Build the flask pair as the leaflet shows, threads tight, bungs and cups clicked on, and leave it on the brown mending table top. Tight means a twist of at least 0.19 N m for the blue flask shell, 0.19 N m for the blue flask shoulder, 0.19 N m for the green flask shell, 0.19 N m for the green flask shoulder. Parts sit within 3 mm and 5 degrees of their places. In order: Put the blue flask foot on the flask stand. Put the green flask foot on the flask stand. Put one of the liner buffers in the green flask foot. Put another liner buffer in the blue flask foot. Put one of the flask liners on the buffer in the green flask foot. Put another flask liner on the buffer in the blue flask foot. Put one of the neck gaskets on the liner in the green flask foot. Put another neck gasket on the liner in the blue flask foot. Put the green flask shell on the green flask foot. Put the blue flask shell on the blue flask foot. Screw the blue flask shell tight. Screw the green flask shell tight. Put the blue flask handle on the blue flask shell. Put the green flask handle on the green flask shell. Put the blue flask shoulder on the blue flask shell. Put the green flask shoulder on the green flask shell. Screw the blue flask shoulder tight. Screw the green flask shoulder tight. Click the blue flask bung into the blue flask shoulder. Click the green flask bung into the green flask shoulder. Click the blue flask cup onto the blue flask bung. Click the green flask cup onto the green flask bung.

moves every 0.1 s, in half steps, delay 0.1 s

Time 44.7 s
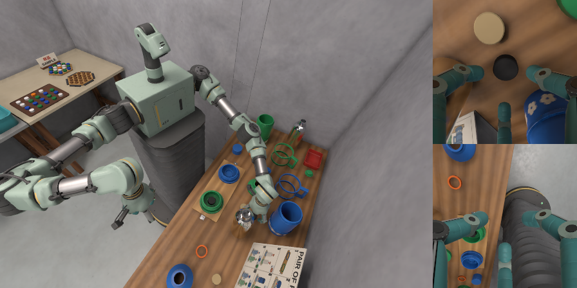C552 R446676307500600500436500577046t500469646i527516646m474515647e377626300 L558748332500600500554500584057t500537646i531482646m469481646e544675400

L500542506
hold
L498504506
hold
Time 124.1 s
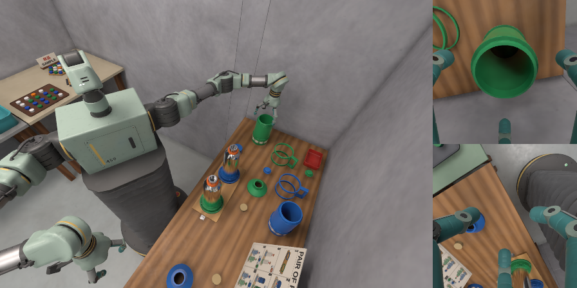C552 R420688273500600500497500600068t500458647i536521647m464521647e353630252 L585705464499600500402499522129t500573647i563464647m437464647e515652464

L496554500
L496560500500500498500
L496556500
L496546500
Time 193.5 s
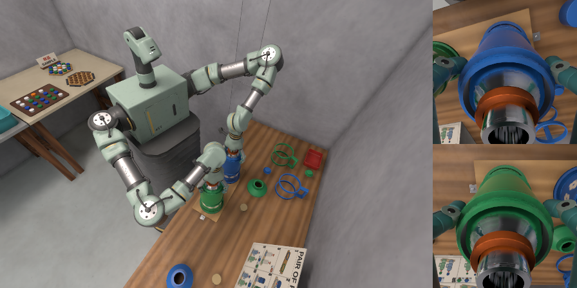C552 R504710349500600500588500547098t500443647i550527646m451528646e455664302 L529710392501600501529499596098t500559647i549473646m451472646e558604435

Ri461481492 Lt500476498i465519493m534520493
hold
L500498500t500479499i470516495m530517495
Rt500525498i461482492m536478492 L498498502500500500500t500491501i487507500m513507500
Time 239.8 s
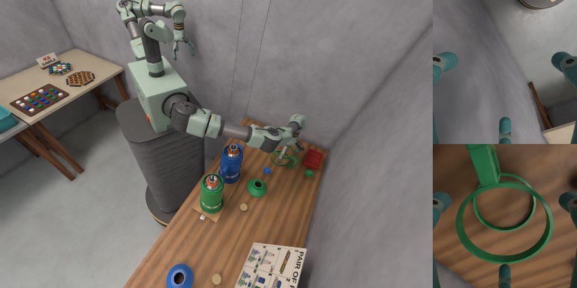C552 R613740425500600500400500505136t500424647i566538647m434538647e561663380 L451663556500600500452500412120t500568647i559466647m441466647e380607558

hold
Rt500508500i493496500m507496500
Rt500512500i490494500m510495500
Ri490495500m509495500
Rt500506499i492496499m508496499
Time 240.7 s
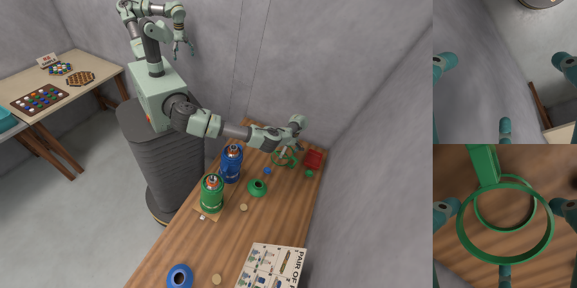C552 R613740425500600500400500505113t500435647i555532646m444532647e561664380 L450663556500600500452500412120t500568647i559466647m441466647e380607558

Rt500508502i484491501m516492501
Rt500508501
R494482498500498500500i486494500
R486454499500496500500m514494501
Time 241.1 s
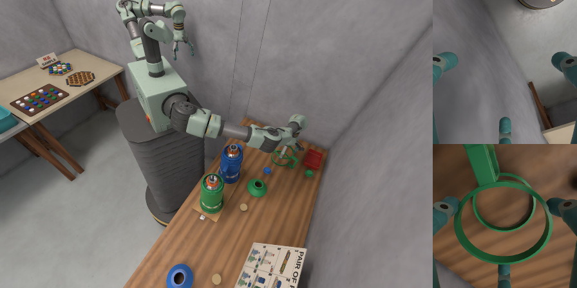C552 R613740425500600500400500505110t500434648i554530647m446530647e561663380 L450663556500600500452500412120t500568647i559466647m441466647e380607558

R466422498500492500500
R440400499500488500500
R416392498500484500500
R402390499500482500500
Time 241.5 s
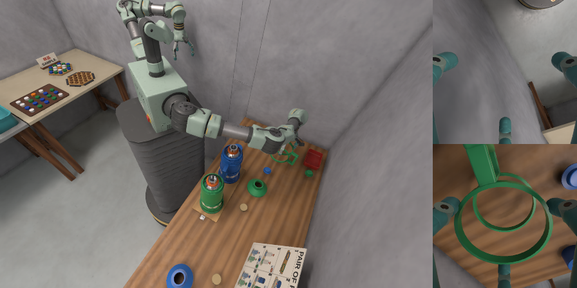C552 R607728425500600500400500500110t500434648i553530647m446530647e561658374 L451663556500600500452500412120t500568647i559466647m441466647e380607558

R406400500500484500500
R420418498500488500500
R444444499500492502500
R468468498
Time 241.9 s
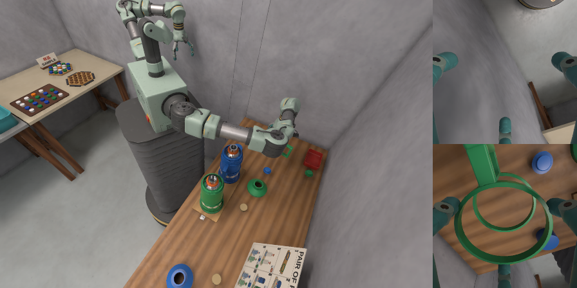C552 R593713425501600500400501492110t500434648i553530647m446530647e560649363 L450663555500600500452500412120t500568647i559466647m441466647e380607558

hold
hold
hold
hold
B499500497
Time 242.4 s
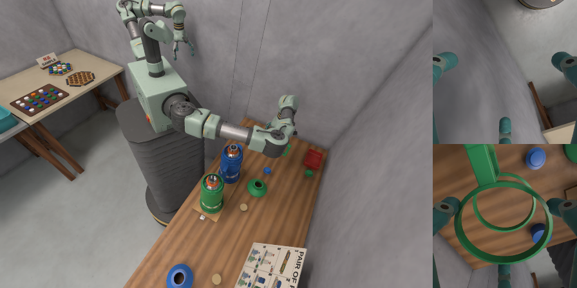C552 R590710425500600500400500490110t500434648i553530647m446530647e559647362 L451663556500600500452500412120t500568647i559466647m441466647e380607558

B498499487
B495498472
B493497457
B490497444
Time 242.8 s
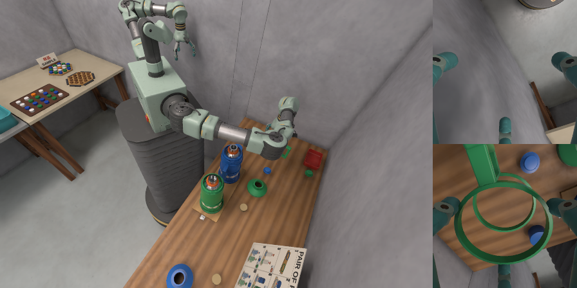C552 R589710419500600500400500494110t500434648i553530647m446530647e556647357 L454663555500600500449500414120t500568647i559466647m441466647e384607559

B489497433
B487496426
B486496422
B486496422
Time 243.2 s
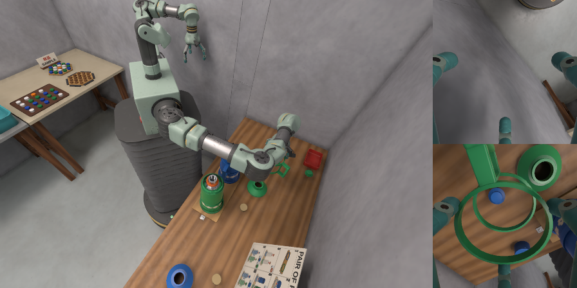C552 R582710389500600500401500512110t500434648i553530647m446530647e538647333 L473663546500600500434500425120t500568647i559466647m441466647e404607563

B487496425
B488496431
B490497440
B492498452
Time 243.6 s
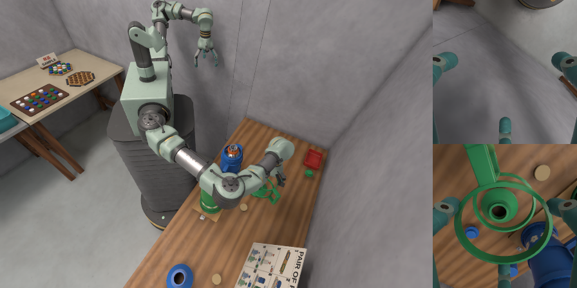C552 R565710355500600500405500532110t500434648i553530647m446530647e511647310 L492662531500600500420500440120t500568647i559466647m441466647e428607563

B494498466
B497499481
B500499490
B503497486
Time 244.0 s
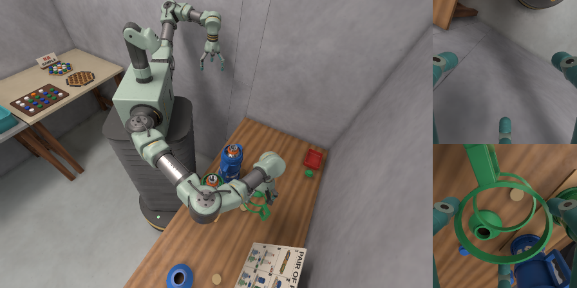C552 R555710340500600500409500542110t500434648i553530647m446530647e496647301 L500662523500600500414500449120t500568647i559466647m441466647e440607561

B505493471
B508489455
B510486443
B512484433
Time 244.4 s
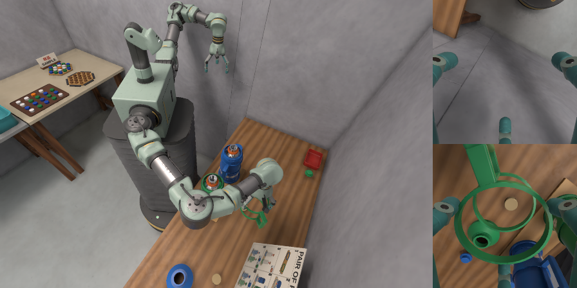C552 R550710330500600500413500548110t500434648i553530647m446530647e489647294 L509663516500600499411500455120t500568647i559466647m441466647e452607557

B513483426
B513482422
B513482422
B512483426
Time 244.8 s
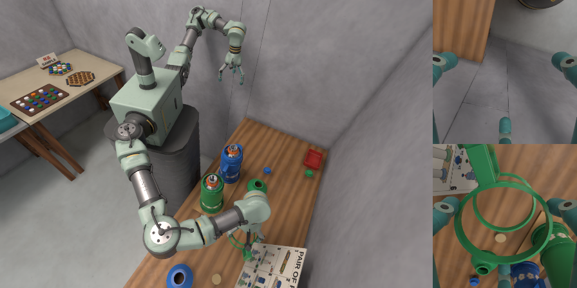C552 R534711298500600500424500565110t500434648i553530647m446530647e466647277 L531663489500600500403500474120t500568647i559466647m441466647e483607542

B511484433
B510487443
B508490455
B505493470
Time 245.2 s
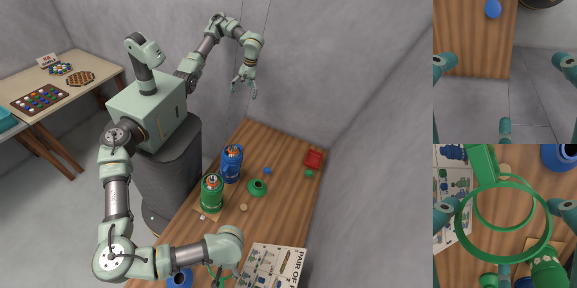C552 R512710273500600500438500578110t500434648i553530647m446530647e442647265 L546662461500600500400500493120t500568647i559466647m441466647e509607522

B502497486
hold
hold
hold
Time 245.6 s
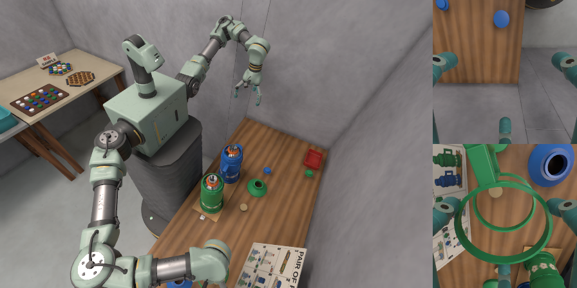C552 R505710267500600500442500582110t500434648i553530647m446530647e434647263 L549662453500600500400500498120t500568647i559466647m441466647e516607516

hold
hold
hold
hold
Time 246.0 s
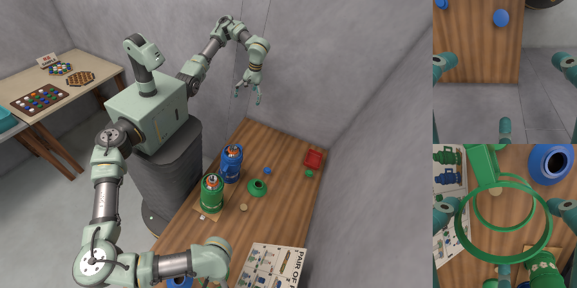C552 R505710268500600500442500582110t500434648i553530647m446530647e435647263 L549663454500600500400500498120t500568647i559466647m441466647e516607516

hold
hold
hold
hold
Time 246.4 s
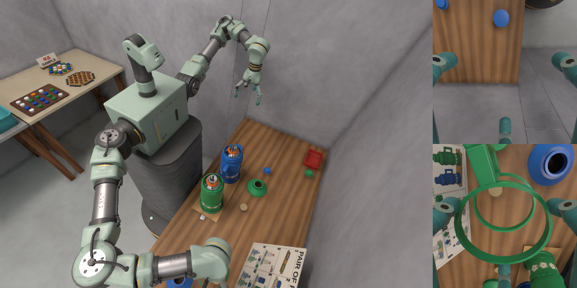C552 R505710267500600500442500581110t500434648i553530647m446530647e435647263 L549663454500600500400500498120t500568647i559466647m441466647e516607516

hold
R497480526500502500500
R497460554500506500500
R498436586500510500500
R497422604500512500500
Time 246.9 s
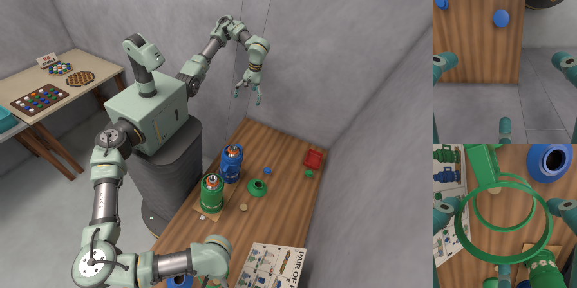C552 R505708270500600500443500582110t500434648i553530647m446530647e435646263 L549663453500600500400500498120t500568647i559466647m441466647e516607516

R497414616500512500500
R496412620500512500500
R496414620500512500500
R496414620500512500500
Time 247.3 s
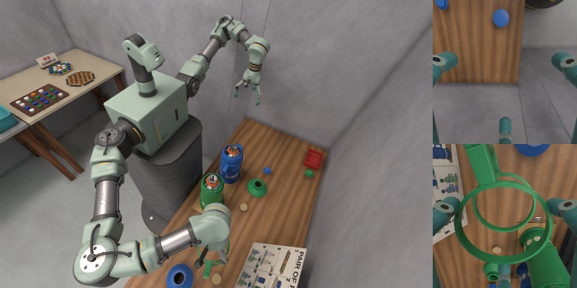C552 R505695288500600500449500586110t500434648i553530647m446530647e439641264 L549663454500600500400500498120t500568647i559466647m441466647e516607516

R496414618500514500500
R494412618502514500500
R494412620502514500500
R494414620502512500500
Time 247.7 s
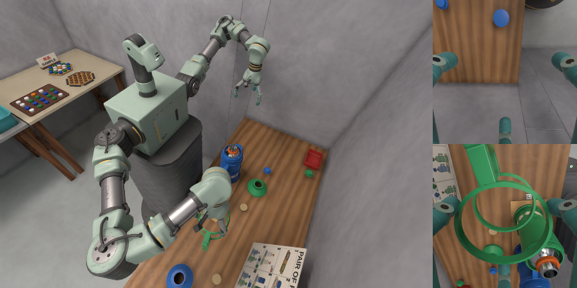C552 R505682308501600499455501590110t500434648i553530647m446530647e448634267 L549663454500600500400500498120t500568647i559466647m441466647e516607516

R496416622500512502500
R496422622500512502500
R496444628500514502500
R494474630502512500500
